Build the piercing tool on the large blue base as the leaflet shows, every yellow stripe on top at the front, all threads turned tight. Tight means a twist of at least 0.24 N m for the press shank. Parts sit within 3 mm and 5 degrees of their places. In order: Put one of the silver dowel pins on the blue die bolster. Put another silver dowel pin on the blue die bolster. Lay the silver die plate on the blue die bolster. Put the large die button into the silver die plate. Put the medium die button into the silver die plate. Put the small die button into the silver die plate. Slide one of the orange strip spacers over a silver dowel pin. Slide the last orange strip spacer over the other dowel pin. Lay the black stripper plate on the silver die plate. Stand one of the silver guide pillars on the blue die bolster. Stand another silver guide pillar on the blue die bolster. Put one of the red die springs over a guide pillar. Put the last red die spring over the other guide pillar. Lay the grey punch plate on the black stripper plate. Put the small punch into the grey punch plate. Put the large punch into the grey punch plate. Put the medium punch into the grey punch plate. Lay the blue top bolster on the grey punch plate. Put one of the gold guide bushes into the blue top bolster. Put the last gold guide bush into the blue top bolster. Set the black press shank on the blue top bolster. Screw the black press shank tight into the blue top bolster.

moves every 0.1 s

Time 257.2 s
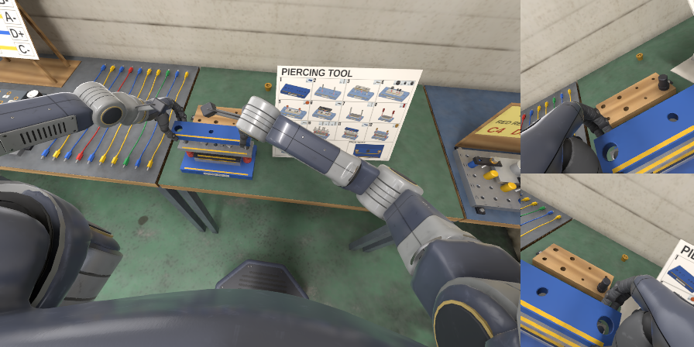C562 R489631352480598503514500599050t515513624i524578625m507578625r490543556l478542551e566604292 L440631359521598497486500401050t515487624i523422625m506422625r490457555l478458551e379550277 E508562

R504496497 L504496497
hold
hold
hold
R501500499 L501499498
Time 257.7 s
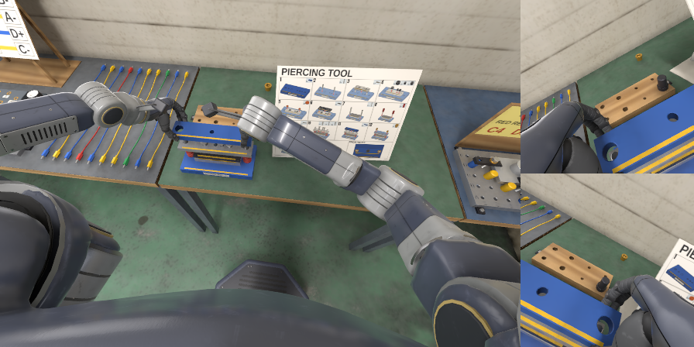C562 R490631352480598503514500599050t515513624i524578625m507578625r490543556l478542551e566604292 L440631359521598497486500401050t515487624i523422625m506422625r490457555l478458551e379550278 E508562

R501503499 L501503498
R501508499500500501500 L501507498499500501500
R501510499e500502498 L502509498e502507507
R501510499 L502509498e503508507
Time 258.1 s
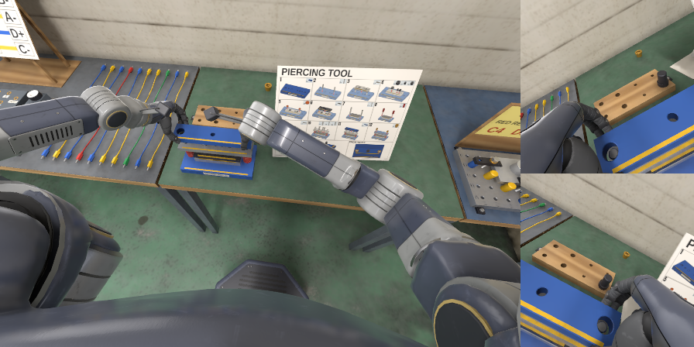C562 R490635352479598502514501599050t515513624i524578625m507578625r490543556l478542551e566606291 L440635359520598496486499401050t515487624i523422625m506422625r490457555l478458551e380553279 E508562

R501507498 L502507498e501507504
R501505498 L501505498e501505505
R501503498 L501503497e501502504
R501502498e499501500 L502502497e501503503
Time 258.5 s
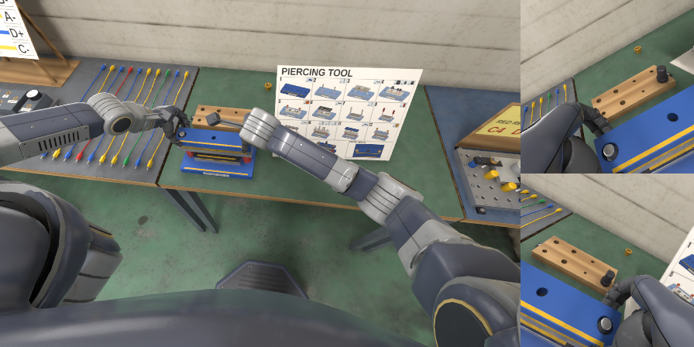C562 R490639352479598502514501599050t515513624i524578625m507578625r490543556l478542551e567607289 L440639359520598496486499401050t515487624i523422625m506422625r490457555l478458551e380555279 E508562

R501500498e499500499 L502500498e501503503
Re499499499 Le501501503
Le501497503
hold
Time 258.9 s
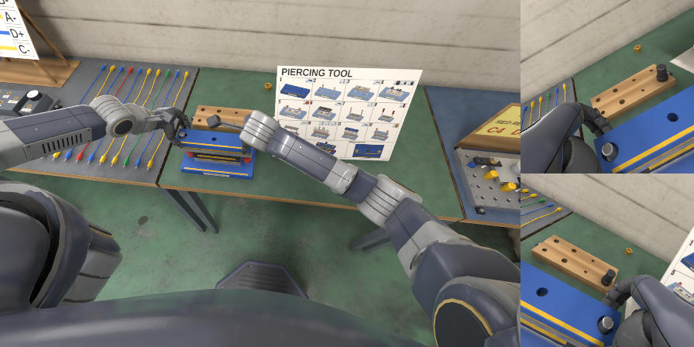C562 R490641352479598502514501599050t515513624i524578625m507578625r490543556l478542551e566608289 L440640359520598497486499401050t515487624i522422625m506422625r490457555l478458551e380557279 E508562

Lt501467493m501517495
hold
R501498498 L501499498
R501501498500500500500 L501501498
R501503498 L501503497
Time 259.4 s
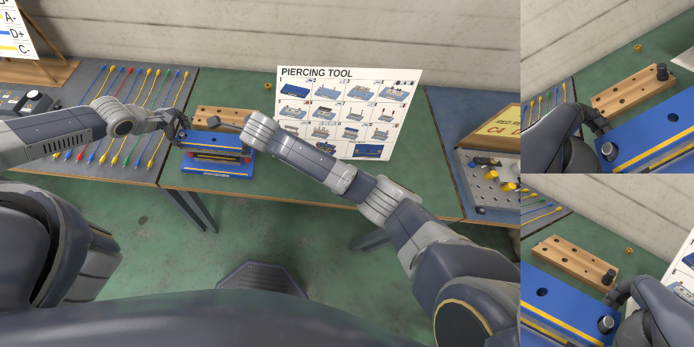C562 R490641352479598502514501599050t515513624i524578625m507578625r490543556l478542551e566608288 L440641359520598496486499401050t514487625i523422625m507422625r490457555l478458551e380558280 E508562

R501503498 L501503498
R501502498 L501502498e502499505
R501500498 L502500498
hold
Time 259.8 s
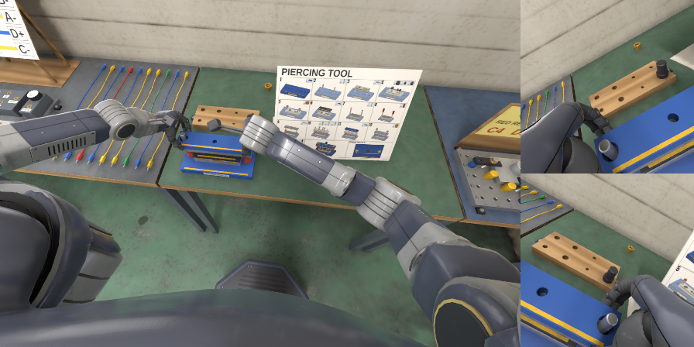C562 R490644352479598502514501599050t515513624i524578625m507578625r490543556l478542551e566609288 L440644359520598496486499401050t514488625i523423625m507423625r490457555l478458551e380559280 E508562

hold
R501500499t502517498i499492499m499492498 L502500498t501483498i500508499m500508498
R501499499t500499500i500499500m500499500 L502499497t501500500i500501500m500501500
R501498498t500499500i500502500m500502500 L502498497t500501500i500498500m500499500
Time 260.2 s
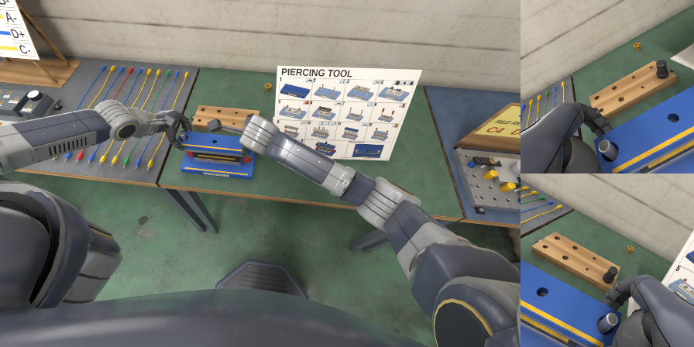C562 R490644353479598503514500599052t515512624i524578625m506579625r490543556l478542551e566609288 L440644360520598497486500401052t514489625i523422625m507422626r490457555l478458551e380559281 E508562

R501497498t500498500i500503500m500503500 L502497498t500502500i500497500m500497500
R501491498t500497500i500504500m500504500 L501492498t500503500i500496500m500496500
R502485498t500493500i500507500m500507500r500499502l500499501 L499487498t500507500i500493500m500493500r500501502l500501501
R507479497t500493500i500508500m500508500r500500504l501498505 L495479500500500501500t501508500i500492500m500491500r500502506l501503503
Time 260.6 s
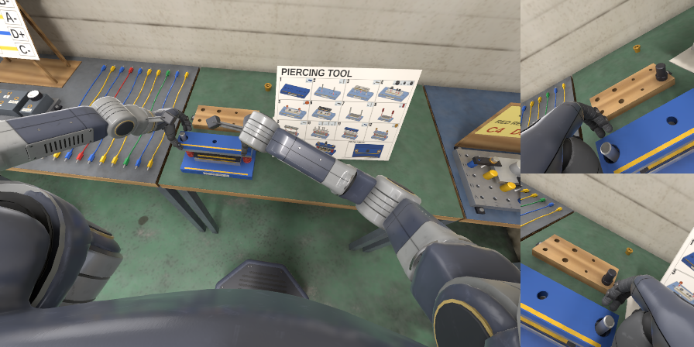C562 R490640353479598503514500599061t515508624i524583625m506584625r490543556l478542551e566608289 L440641359520598497486499401061t514493625i523417625m507417626r490457556l478458551e380557281 E508562

R515477495r500498506l500499503e511494503 L488474502500500502500t501504500r500501504l500502504
R532484491500499500500t500499500r500499503l501499506e524501492 L474474506501500505500i501497500r500503504l501502506
R547494487500497499500r500497504l501499504e534510478 L461477510501500508500r500501505
R556502483499495498500r500498503e537515466 L454480512501501509500t500499500l501500504
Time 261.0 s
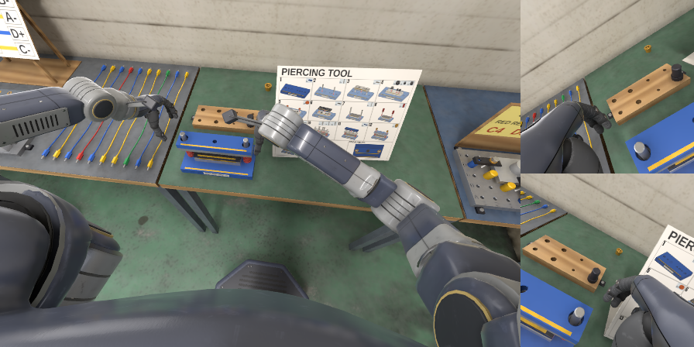C562 R503634349480598502512500599071t515504624i524589625m506589625r490541562l478540557e576609285 L429630363513599497486499401071t515497625i524411625m507410626r490461562l478461557e380546278 E508562

R560507482499494497500r500499503l500500502e537514458 L451482512502501510500r500499503
R561509482500492497500r500500502l500500501e534512453 L455485511502501509500r500500502l500500502
R560510483500491496500e530509451 L463487509501500506500
R561510483500491496500r500501501e526505452 L474492506500500503500r500500501
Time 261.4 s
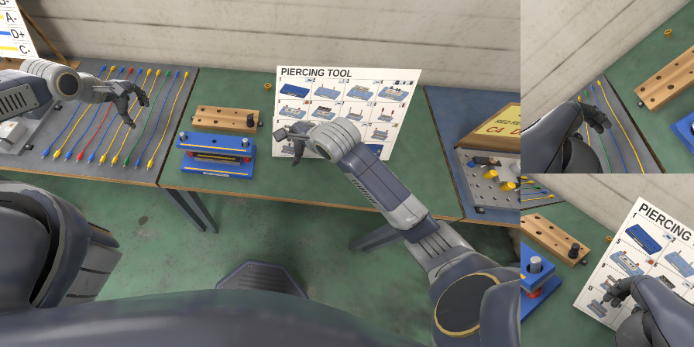C562 R529637342484599500500500600070t515504624i524589625m506589625r490540565l478539559e590615264 L408624368501600500485500401071t515496625i524411626m507410626r490460566l478461560e378543274 E508562

R561510483500491496500e524501453 L484495503
R562509483500491496500e522496455 L493497501
R562509483500491496500e521491457 L499498500501500501500
R562510482500492496500e520487460
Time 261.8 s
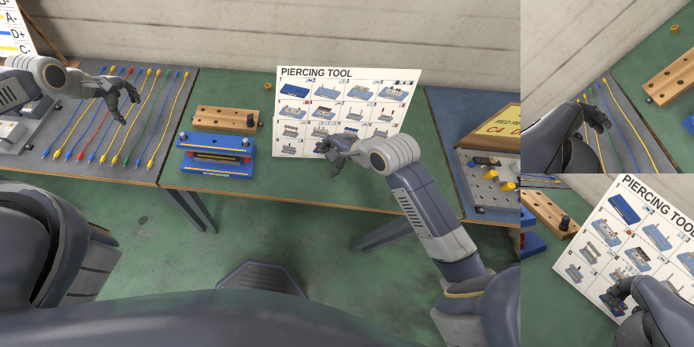C562 R555642334490599499486500599070t515504624i524589625m506589625r490540566l478539559e600614243 L404623370500600500485500401071t515496625i524411626m507410626r490460566l478461560e378545273 E508562

R562510482500492496500
R562510482500491496500
R561510482501491496500
R561509483501491497500
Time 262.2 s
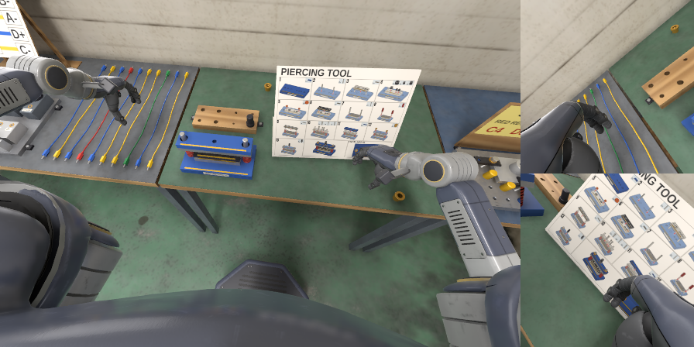C562 R582647326496600499474500597070t515504624i524589625m506589625r490540566l478539559e606607227 L404623370500600500485500401071t515496625i524411626m507410626r490460566l478461560e378545274 E508562

R560510483501492497500
R558512483501494497500
R552515484500496498500e504492490
R539519488500498499500e502497496
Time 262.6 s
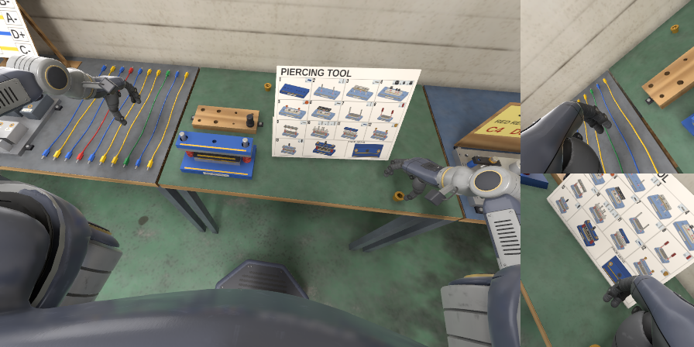C562 R607652319499600499465500594070t515504624i524589625m506589625r490540566l478539559e608603220 L404623370500600500485500401071t515496625i524411626m507410626r490460566l478461560e378545274 E508562

R525521493e498502500
R511518496e497504502
R503513498500499499500
R500507499
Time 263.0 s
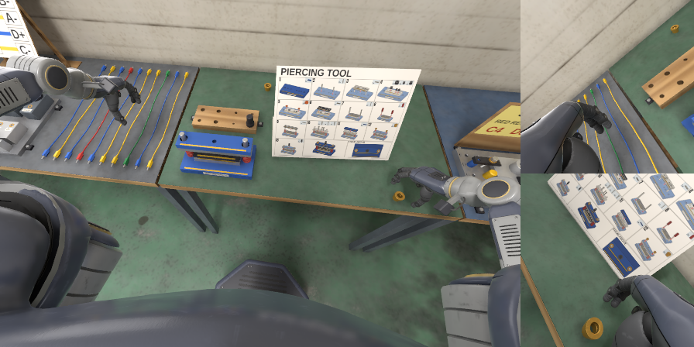C562 R614660317500600500464500593070t515504624i524589625m506589625r490540566l478539559e607604220 L404623370500600500485500401071t515496625i524411626m507410626r490460566l478461560e378545274 E508562

hold
hold
hold
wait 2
R499500500 L499499500
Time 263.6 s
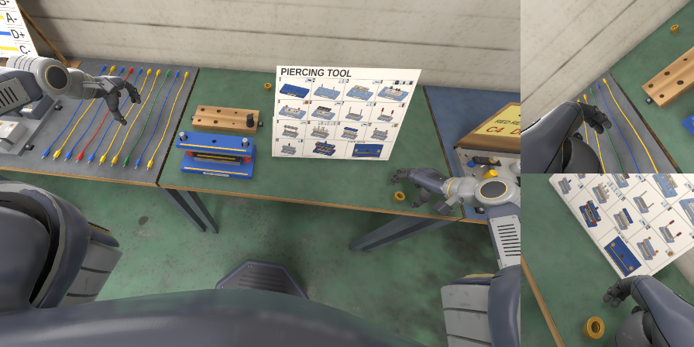C562 R614661317500600500464500593070t515504624i524589625m506589625r490540566l478539559e607604220 L404623370500600500485500401071t515496625i524411626m507410626r490460566l478461560e378545274 E508562

L498500500
L499500500
hold
hold
R500505498t500502500i500497500m500497500
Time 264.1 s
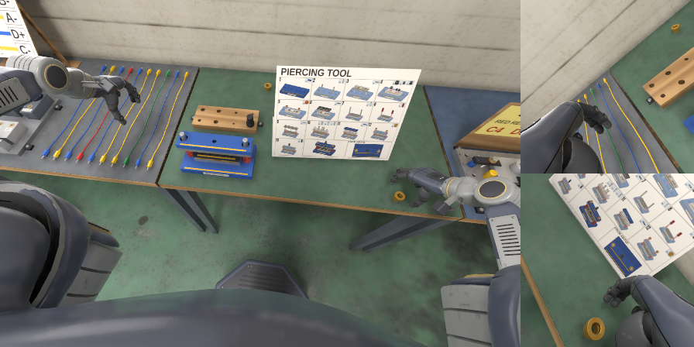C562 R614661318500600500464500593070t515504624i524589625m506589625r490540566l478539559e607604220 L403623370500600500485500401071t515496625i524411626m507410626r490460566l478461560e378545274 E508562

R500511497501501500500t500505500i500494500m500495500
R500512498m500495500
R500510499t500504500i500495500m500495500
R499506499t500504500i500495500m500495500
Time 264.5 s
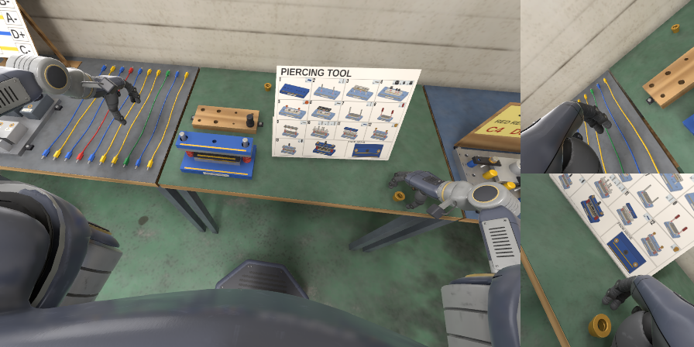C562 R614666317500600500465500594060t515508624i524583625m506584625r490540566l478539559e605606220 L403623370500600500485500401071t515496625i524411626m507410626r490460566l478461560e378545274 E508562

Rt500504500i500495500m500495500
Rt500504500i500495500m500495500
Rt500504500i500495500m500495500
Rt500504500i500495500m500495500
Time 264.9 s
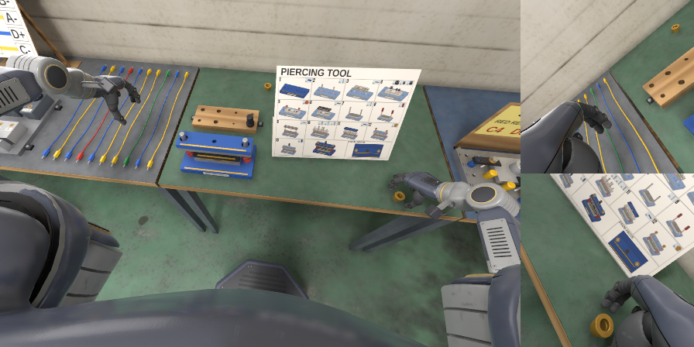C562 R613666317500600500464500593049t515513624i524577625m506578625r490540566l478539559e605607220 L403623370500600500485500401071t515496625i524411626m507410626r490460566l478461560e378545274 E508562

Rt500504500i500495500m500495500
Rt500504500i500495500m500495500
Rt500504500i500495500m500495500
Rt500505500i500495500m500495500
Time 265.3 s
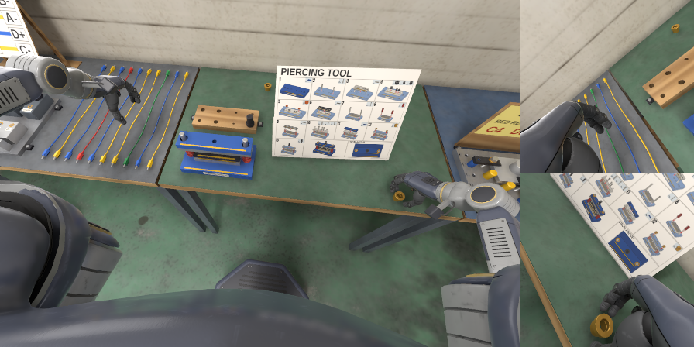C562 R613666317500600500464500593038t515518624i524571625m506571625r490540566l478539559e605607220 L403623370500600500485500401071t515496625i524411626m507410626r490460566l478461560e378545274 E508562

Rt500505500i500495500m500495500
Rt500505500i500495500m500495500
Rt500505500i500495500m500495500
Rt500505500i500495500m500495500
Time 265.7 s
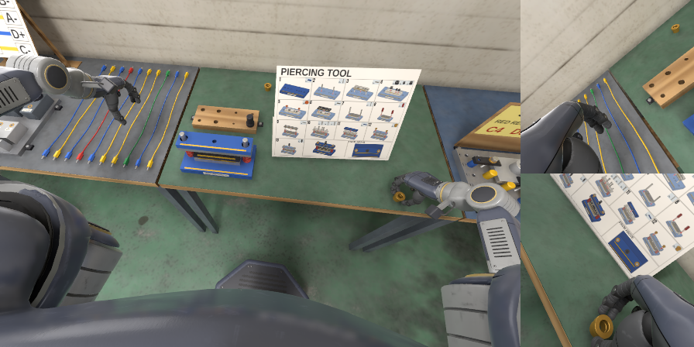C562 R613666317500600500464500593027t515523625i524565625m506566625r490540566l478539559e605607220 L403623370500600500485500401071t515496625i524411626m507410626r490460566l478461560e378545274 E508562

Rt500501500i500497500m500499500
Rt500507498i499498499m500497498
Rt501514496i499495498m500495497r500500497l501500498
Rt502519495i499493497m500492497
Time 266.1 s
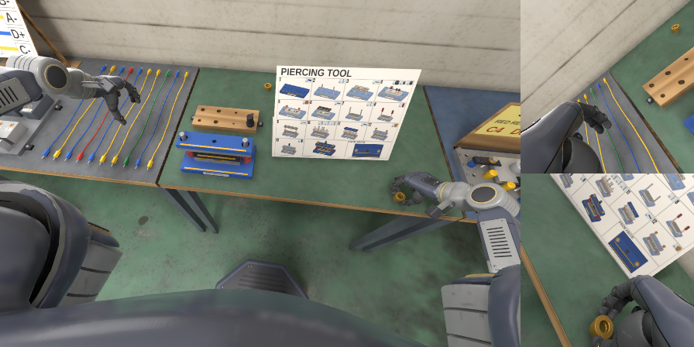C562 R613666317500600500464500593025t515525624i524564625m506565625r490540565l479539559e605607220 L403623370500600500485500401071t515496625i524411626m507410626r490460566l478461560e378545274 E508562

Rr500500497l501500497
Ri499492498m499491497r500500497
Rl501500498
R500499499r500500497l500500498
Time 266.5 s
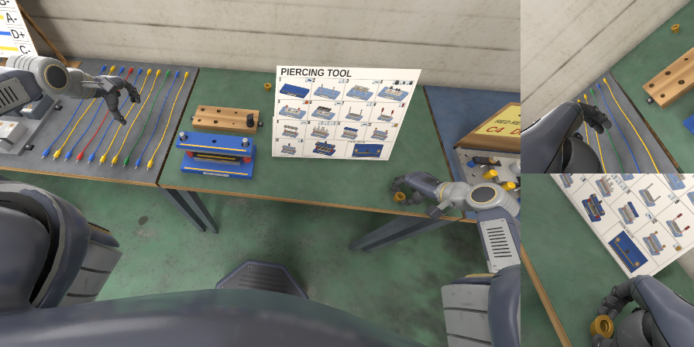C562 R613666317500600500464500593023t515526624i524563625m506565625r490540561l479539556e605607220 L403623370500600500485500401071t515496625i524411626m507410626r490460566l478461560e378545274 E508562

R500494499
R500488499r500501497l500500498
R496482500
R489478502t501516496r500501498l500501498
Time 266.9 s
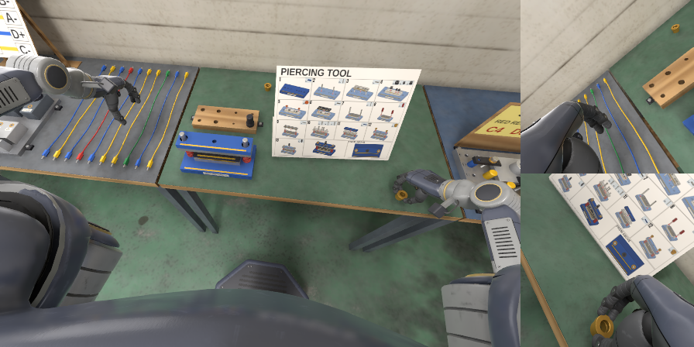C562 R613662317500600500464500593023t515526624i524563625m506564625r490541558l479540553e606605219 L403623370500600500485500401071t515496625i524411626m507410626r490460566l478461560e378545274 E508562

R477476506e507493501
R464476509
R453479512r500501499l500501499
R448482513
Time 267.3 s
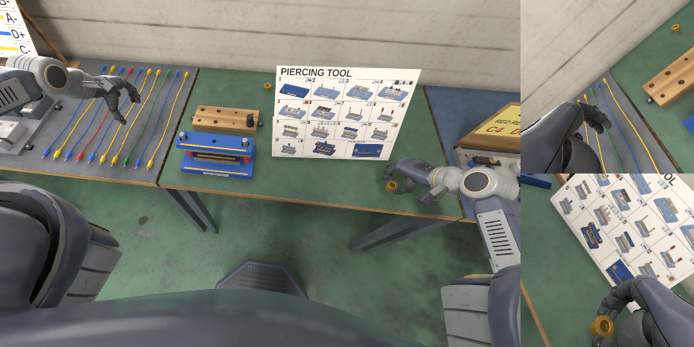C562 R598652322500600500465500593023t515526624i524563625m506564625r490541557l478541552e607604221 L403623370500600500485500401071t515496625i524411626m507410626r490460566l478461560e378545274 E508562

R445484514500499501500
R445484514r499501499l500501499
R446484514e500505531
R445484514e499504536
